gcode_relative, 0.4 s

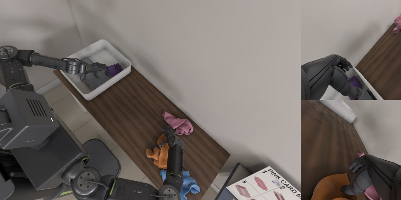R 530 -280 824, 0 0 -100, 64 77 0, 46, tips 12 10 105, 18 69 106, 3 68 105, -11 68 103, -23 70 92. L 467 258 988, 27 -6 -96, -94 21 -28, 58, tips 12 -4 105, 18 -74 106, 3 -75 105, -11 -75 102, -23 -74 92. Base. Camera 188 -304 1828, 40 24 -89, 70 -70 13

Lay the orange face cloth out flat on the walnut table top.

T1 G91 G1 X-1.3 Y1.7 Z-13.1 A-0.5 B0.2 C0.0 S45.7
T2 G91 G1 X0.0 Y0.0 Z0.0 A0.0 B0.0 C0.0 S58.0
